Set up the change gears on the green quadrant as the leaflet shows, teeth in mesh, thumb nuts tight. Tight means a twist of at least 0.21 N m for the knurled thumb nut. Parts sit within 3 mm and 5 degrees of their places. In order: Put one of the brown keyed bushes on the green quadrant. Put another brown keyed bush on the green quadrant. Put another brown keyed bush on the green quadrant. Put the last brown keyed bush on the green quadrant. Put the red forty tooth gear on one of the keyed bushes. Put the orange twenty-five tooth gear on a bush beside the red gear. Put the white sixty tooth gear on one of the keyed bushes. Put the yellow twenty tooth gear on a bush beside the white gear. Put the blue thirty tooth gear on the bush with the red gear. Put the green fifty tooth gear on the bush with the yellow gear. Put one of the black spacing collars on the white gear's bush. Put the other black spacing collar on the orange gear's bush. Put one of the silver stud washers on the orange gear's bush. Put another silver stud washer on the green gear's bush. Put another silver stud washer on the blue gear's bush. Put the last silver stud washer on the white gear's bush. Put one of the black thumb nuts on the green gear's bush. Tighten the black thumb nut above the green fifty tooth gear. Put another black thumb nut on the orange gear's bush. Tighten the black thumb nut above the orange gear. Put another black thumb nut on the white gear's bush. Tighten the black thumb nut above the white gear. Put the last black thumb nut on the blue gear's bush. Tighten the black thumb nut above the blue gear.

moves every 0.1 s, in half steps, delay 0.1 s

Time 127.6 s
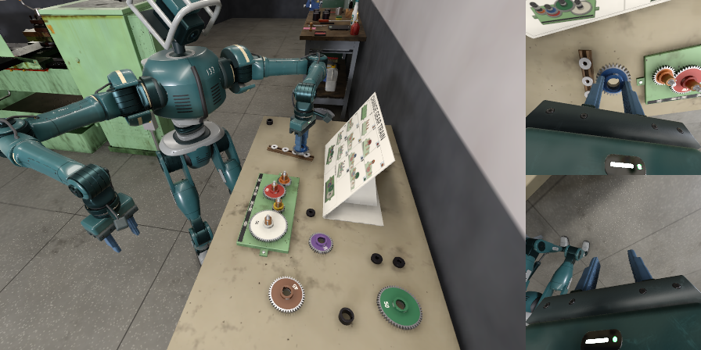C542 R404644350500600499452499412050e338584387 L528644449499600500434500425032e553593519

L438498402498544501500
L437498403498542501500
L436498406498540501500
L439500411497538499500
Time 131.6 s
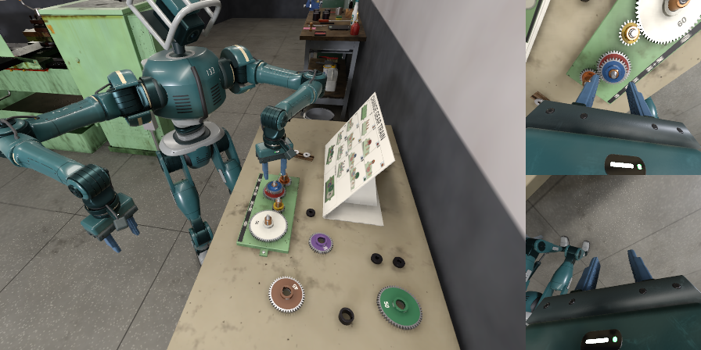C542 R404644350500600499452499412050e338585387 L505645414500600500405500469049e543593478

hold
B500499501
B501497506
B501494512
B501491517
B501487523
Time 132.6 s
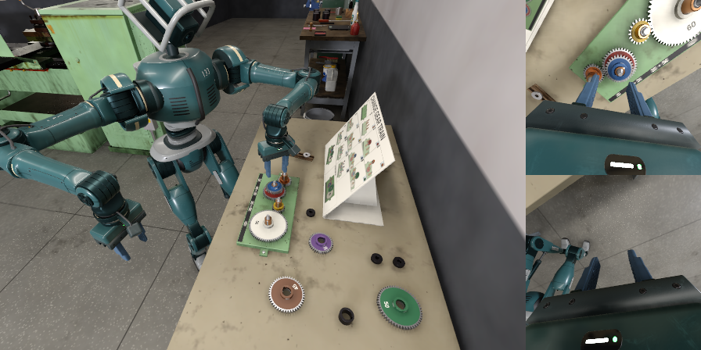C542 R414644342501600499462499407050e346585369 L508645418500600500409499458049e537593488

B504474549
B504472553
B505470557
B505468561
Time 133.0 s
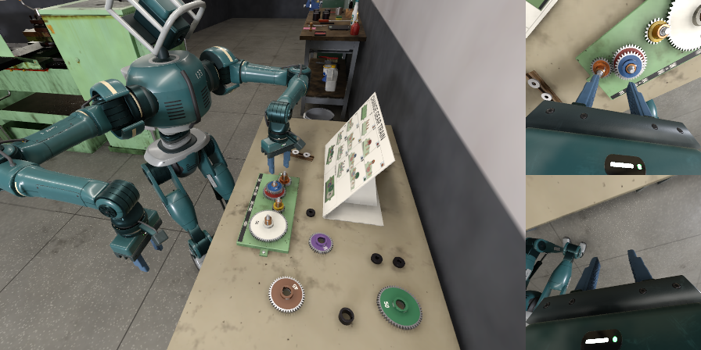C542 R430644334501600499477499403050e359585350 L510645424500600499417499444049e527593498

B505466564
B506464566
B506463568
B506463570
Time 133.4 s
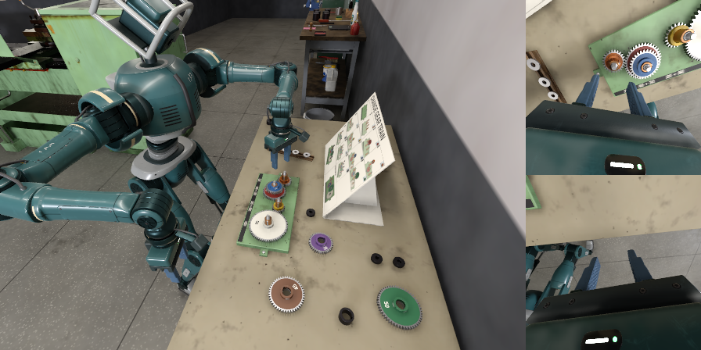C542 R450644328501600499497499400050e378585329 L512645431500600499430499429049e514593507

B506463572
B506462572
B506461572
B507462572
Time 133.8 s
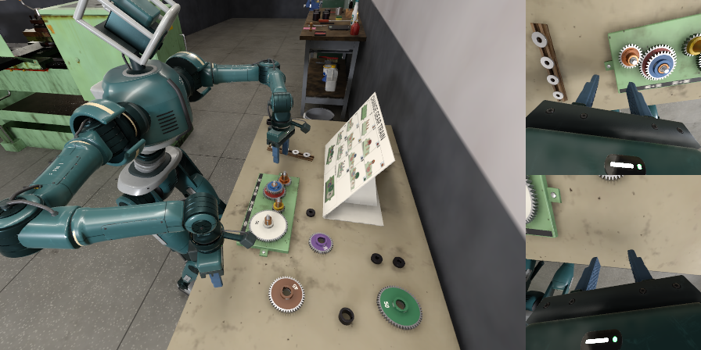C542 R475644326501600500519499402050e404585311 L511645440500600499447499415049e497593515

B507463571
B506463570
B506464568
B505465566
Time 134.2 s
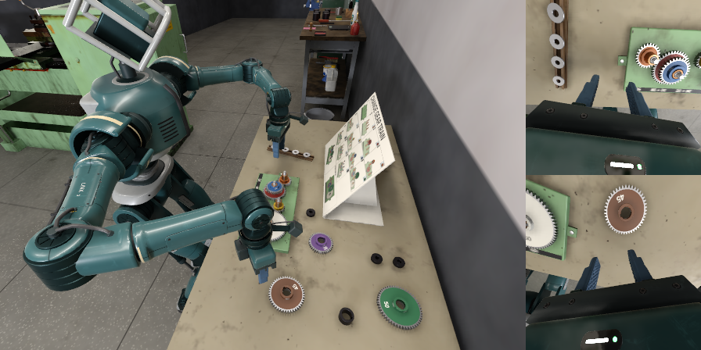C542 R499644329501600500540499408050e433585299 L510645449500600499467499406049e479593518

B505466563
B505468560
B505471556
B504473552
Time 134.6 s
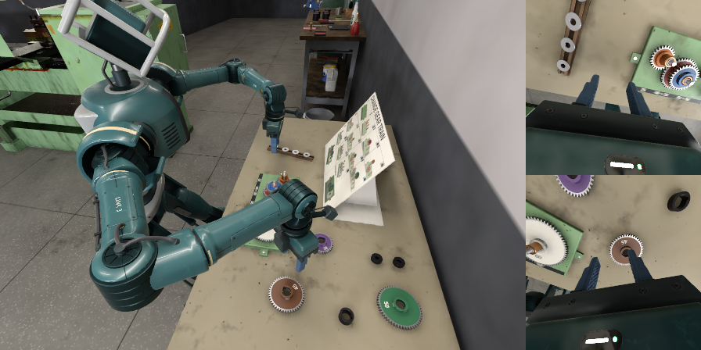C542 R518644336501600500557500418050e459585294 L506645456500600499485499401049e464593518

B503474548
B503477543
B503480538
B503482533
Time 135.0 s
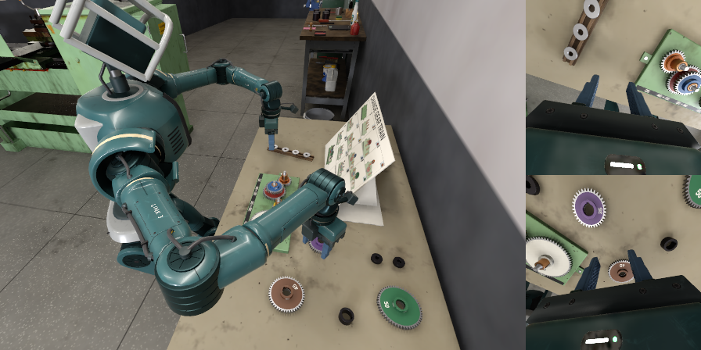C542 R532644344501600500568500427050e478585294 L503645460500600500500500400049e453593517

B502485528
B501488522
B501492516
B500495510
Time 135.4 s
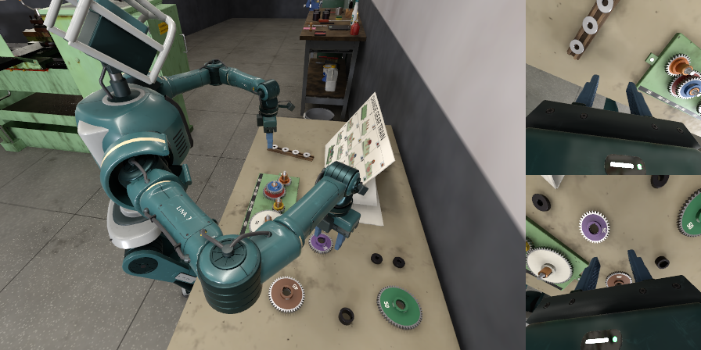C542 R539644349501600500574499432050e488585295 L501645463500600500508499400049e447593515

hold
hold
hold
hold
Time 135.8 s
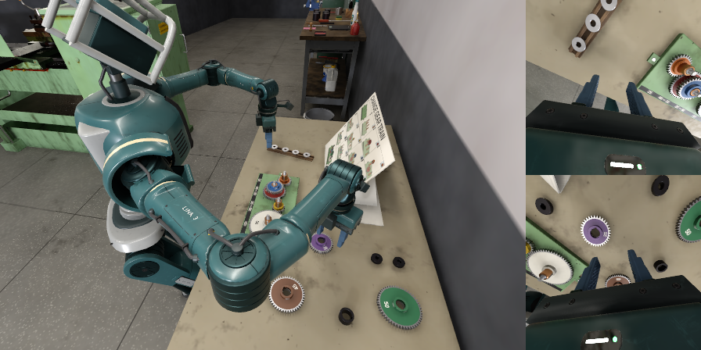C542 R540644350501600500574499433050e489585295 L501645463500600500509500400049e446593515

hold
R514502486500504500500
R531506472500510500500
R554510452500518500500
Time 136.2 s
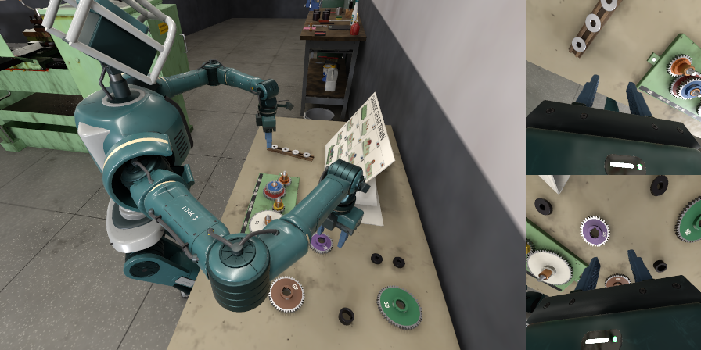C542 R542644348501600500573499431050e489585295 L501645463500600500509499400049e446593515

R572510436500522500500
R579512429500524500500
R582514426500526500500
R583516425500526500500
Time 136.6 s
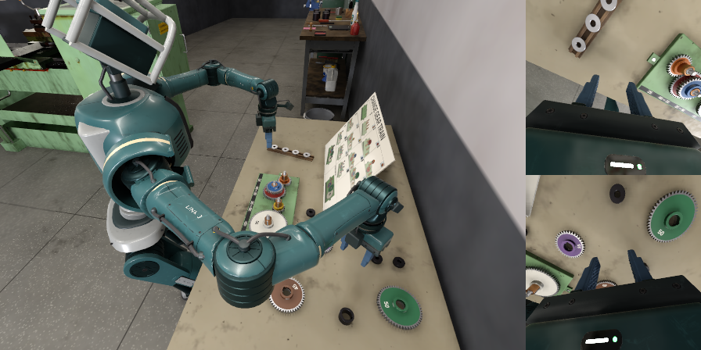C542 R558647334500600501560500420050e493586298 L501645463500600500509500400049e446593515

R583518428499524499500
R573524435499518499500
R562530446499514499500
R544526462
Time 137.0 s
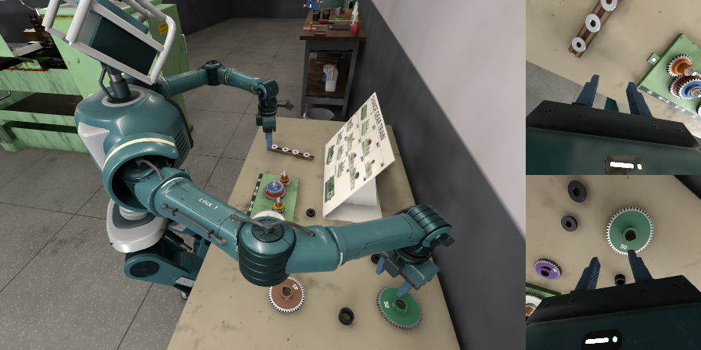C542 R574652319500600501546501411050e502589309 L501645463500600500509500400049e446593515

R524520479499502499500
R511510491
hold
hold
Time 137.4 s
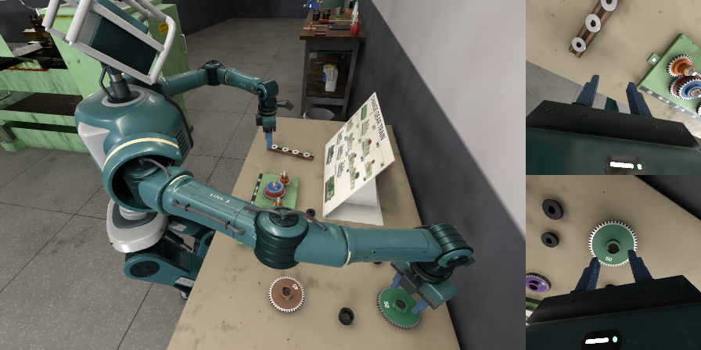C542 R579655315500600501544501410050e505591314 L501645463500600500509500400049e446593515

hold
hold
R501526501500504500500
R503550503
R501552501500502500500
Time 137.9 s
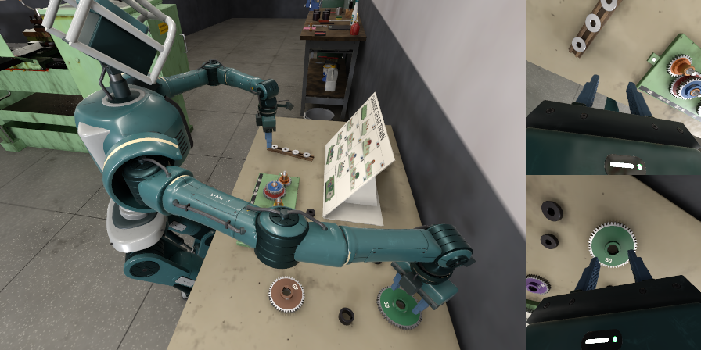C542 R579659315500600501543500410050e505594315 L501645463500600500509499400049e446593515

R501540501
R500522500
hold
hold
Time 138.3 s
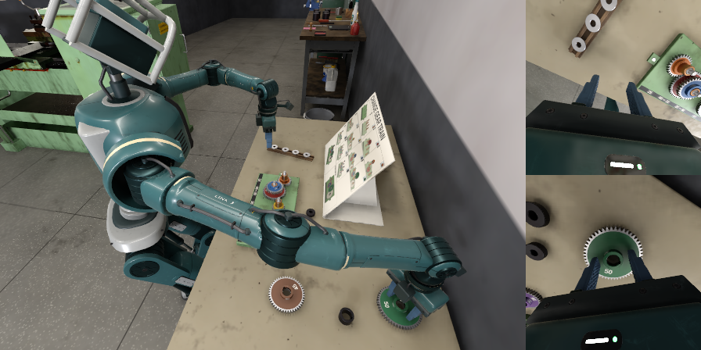C542 R580666315501600501542500409050e506596317 L501645463500600500509500400049e446593515

R500500500500502500460
R500500500500502500460
R500500500500500500460
R500500500500500500462
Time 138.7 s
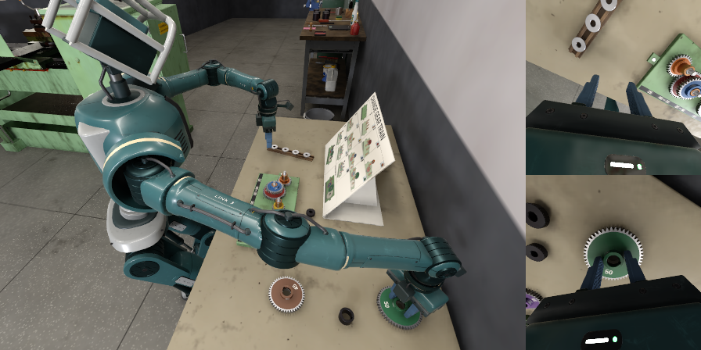C542 R580666315501600501542500409032e506596317 L501645463500600500509500400049e446593515

hold
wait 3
R500482500
R500458500
R497428503e490458479
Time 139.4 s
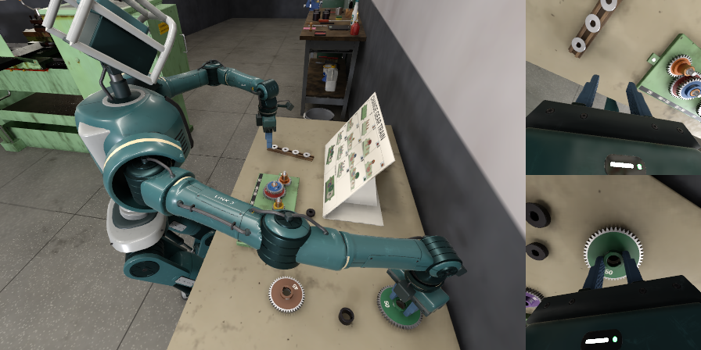C542 R580663315500600501542500409032e505595316 L501645463500600500509500400049e446593515

R490410510e484450473
R476414527e476456462
R461432543500502500500e469464455
R448458558e466476455
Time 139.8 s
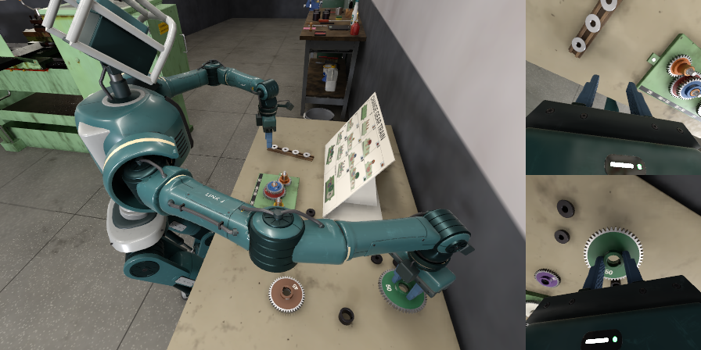C542 R575646320501600500541500409032e500585307 L501645463500600500509500400049e446593515

R438480568500502500500e469486461
R435492574501504501500
R434496575
R434496575501502501500
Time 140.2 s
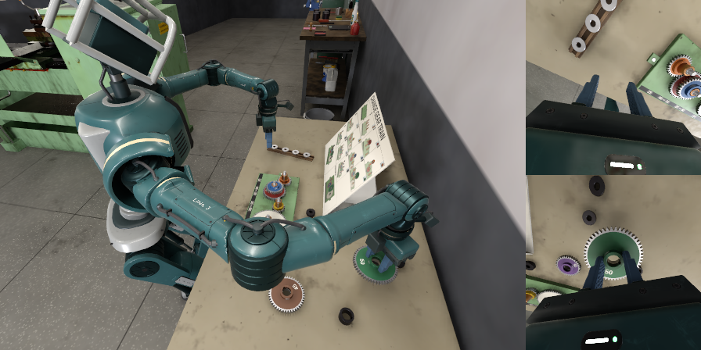C542 R561644336501600500539500408032e494583300 L501645463500600500509500400049e446593515

R432496574500504500500
R434496575
R434496575501502501500
R435496574501504501500
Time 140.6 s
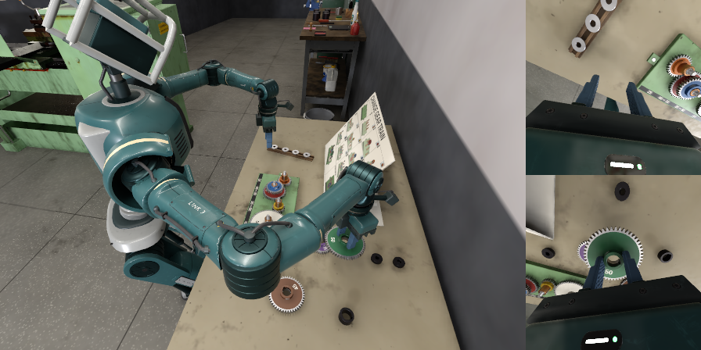C542 R546644352501600500537500407032e493583299 L501645463500600500509500400049e446593515

R435496574e510488513
R434496575500502500500
R434496575500502500500
R434496572501504501500
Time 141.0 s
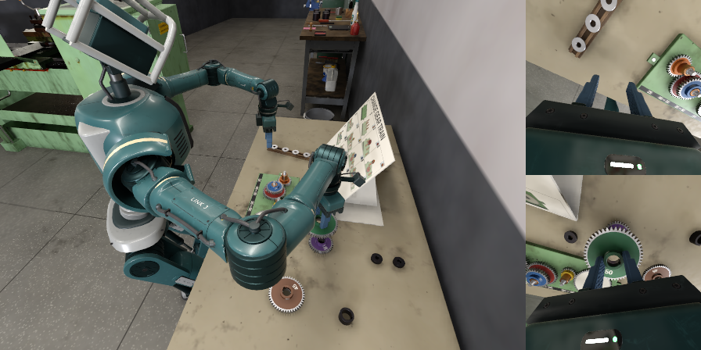C542 R532644368501600500535499406032e496582302 L501645463500600500509500400049e446593515

R435496571
R435496571500502500500
R435498571500502500500e528484545
R439498567501502501500e527484549
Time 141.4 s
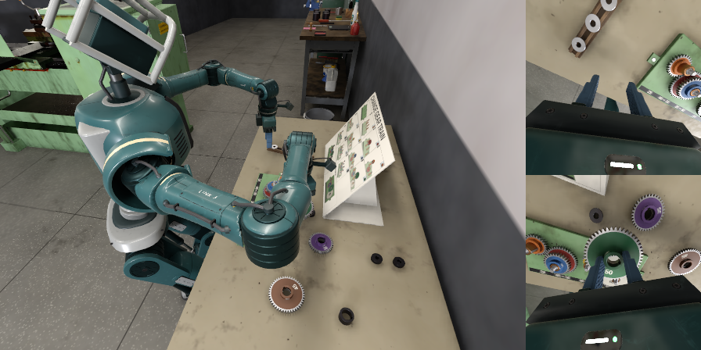C542 R518644384501600500533500405032e502579311 L501645463500600500509500400049e446593515

R448500558501502501500e524488547
R462502541500502500500
R476502524
R490500510
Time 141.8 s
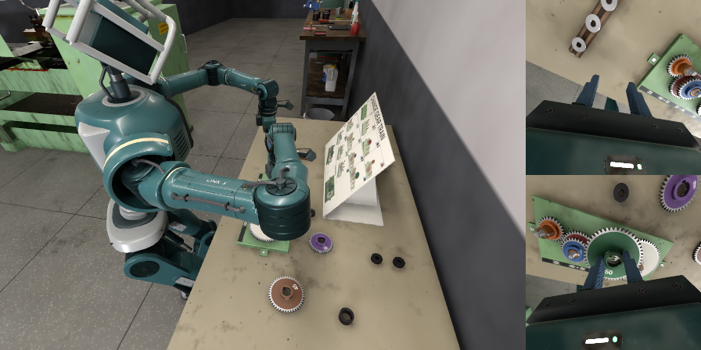C542 R509645393501600500531500405032e506578319 L501645463500600500509500400049e446593515

hold
R500496500
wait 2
R501510501500502500500
R501524501
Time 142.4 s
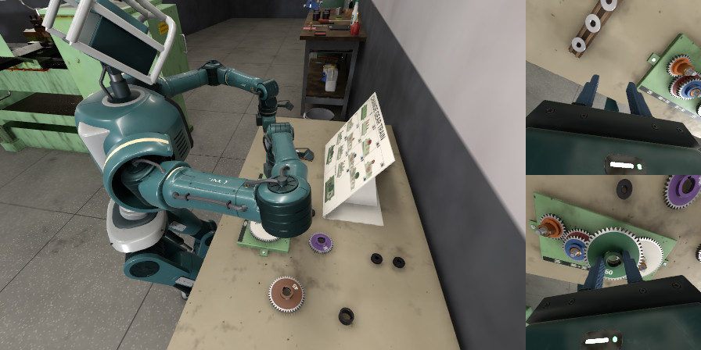C542 R509645394501600500531500405032e506578320 L501645463500600500509500400049e446593515

R500528500
R499522501
R499514501
R500508500
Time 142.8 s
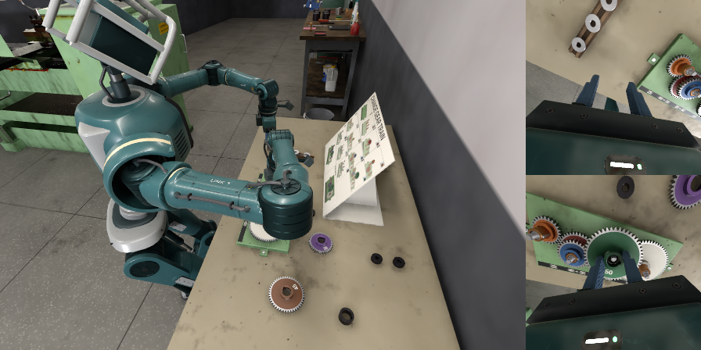C542 R509652394501600500531500405032e507581321 L501645463500600500509500400049e446593515

R500504500
hold
R500496500
hold
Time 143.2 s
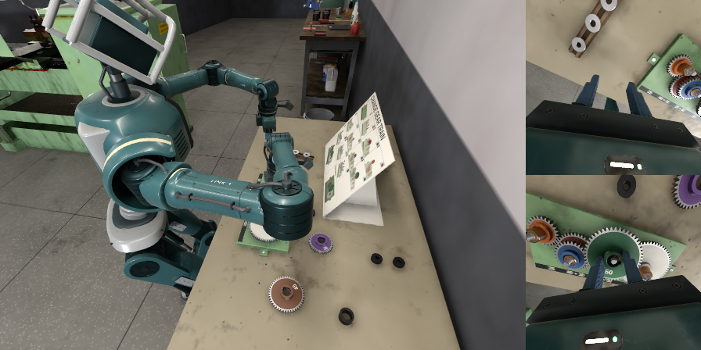C542 R509653394501600500531500405032e507582321 L501645463500600500509500400049e446593515

hold
R500498500501502501500
R499500499
R499502499500502500500
R500504500
R500508500
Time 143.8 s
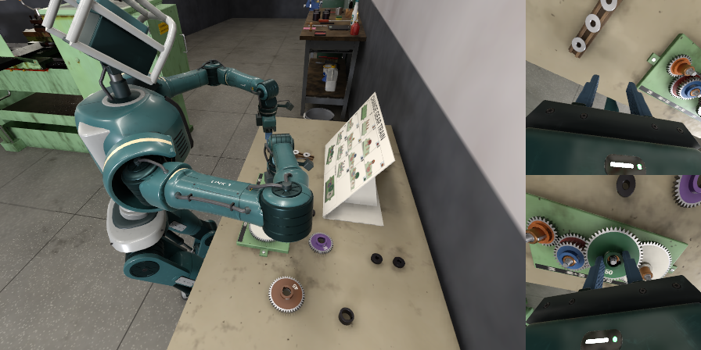C542 R509654394500600501529500404032e507582320 L501645463500600500509500400049e446593515

R500512500
hold
R500500500
hold
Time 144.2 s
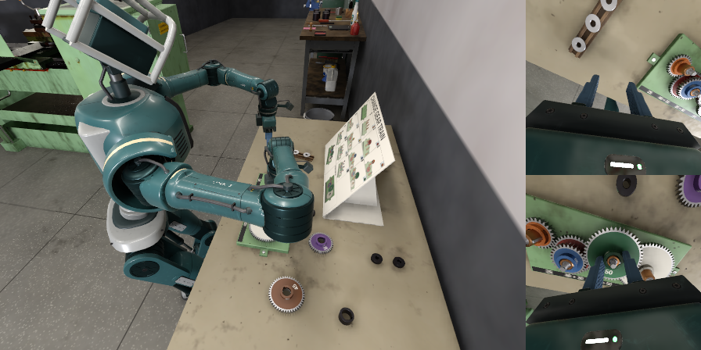C542 R509656394500600500529500404032e508583321 L501645463500600500509500400049e446593515

hold
hold
R500502500500500500517
hold
hold
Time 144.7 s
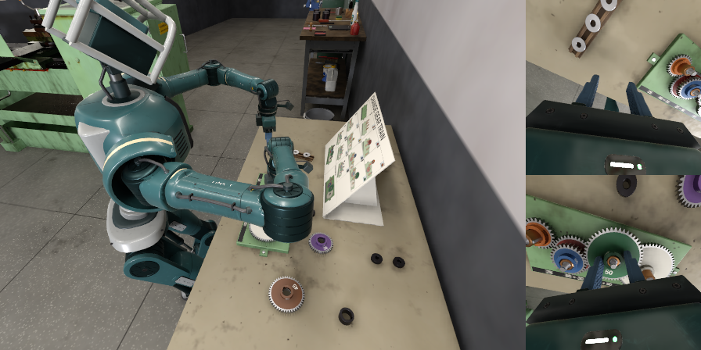C542 R509656394501600500529500404046e508583321 L501645463500600500509500400049e446593515

hold
hold
hold
R500480500
R501460496
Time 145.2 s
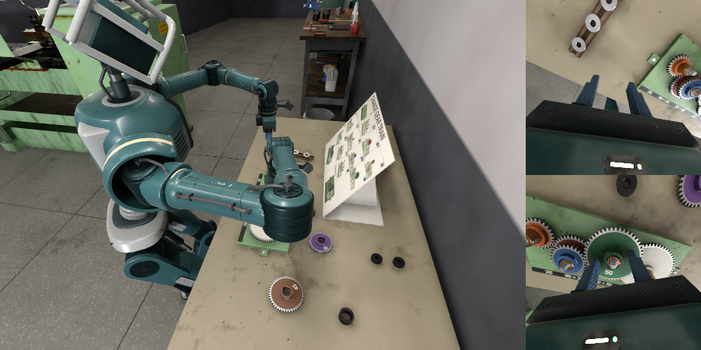C542 R509655394500600500529500404049e507583321 L501645463500600500509500400049e446593515

R510452476
R521456450e471482449
R534472423500498500500e459494431
R541490405e449510421
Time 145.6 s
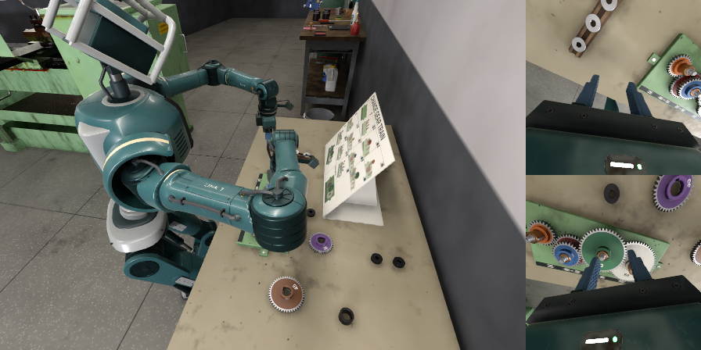C542 R513646383501600501530500405049e501580310 L501645463500600499509499400049e446593515

R545498398e443520421
R546500397e440520427
R545500398e443516441
R545500398499498499500
